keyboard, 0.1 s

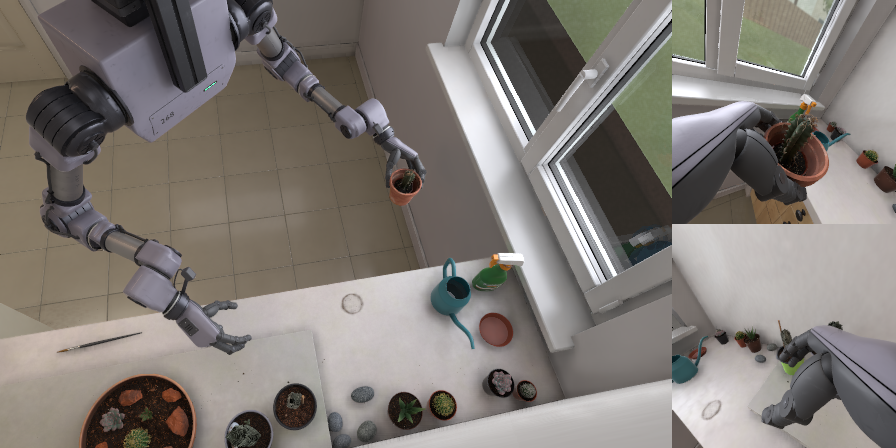R -157 1027 266, 65 71 28, 40 0 -92, 70, tips 15 4 125, 24 89 126, 5 89 126, -11 40 66, -27 38 59. L 273 1052 688, 1 56 -83, -100 -1 -2, 74, tips 15 -3 125, 25 -93 125, 5 -91 126, -14 -86 122, -36 -86 109. Base. Camera 2114, 6 88 46, 100 -7 0

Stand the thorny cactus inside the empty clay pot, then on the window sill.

L> x15 B 13 8 1.7
